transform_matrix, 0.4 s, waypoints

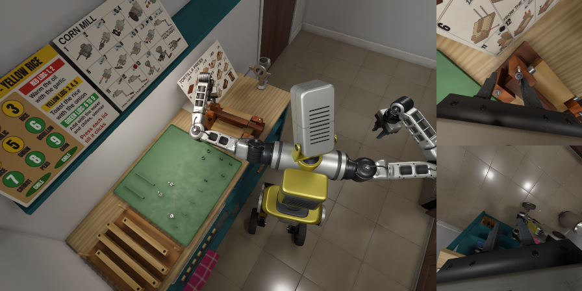R 310 -330 217, 0 1 -100, -91 -42 0, 34. L 386 549 156, 0 1 -100, 30 -95 -1, 50. Base. Camera -470 167 1279, 46 20 -87, 25 -96 -9
right matrix: 0.419 -0.908 0.000 0.310 -0.908 -0.419 0.007 -0.330 -0.007 -0.003 -1.000 0.217; gripper: 0.034
left matrix: 0.955 0.297 0.002 0.386 0.297 -0.955 0.011 0.549 0.005 -0.010 -1.000 0.156; gripper: 0.050
base: 0.000 0.000 0.000

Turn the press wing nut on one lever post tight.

right matrix: 0.419 -0.908 0.001 0.310 -0.908 -0.419 0.007 -0.331 -0.006 -0.003 -1.000 0.217
left matrix: 0.925 0.380 -0.004 0.381 0.380 -0.925 0.005 0.584 -0.002 -0.006 -1.000 0.156
base: 0.000 0.000 -0.001
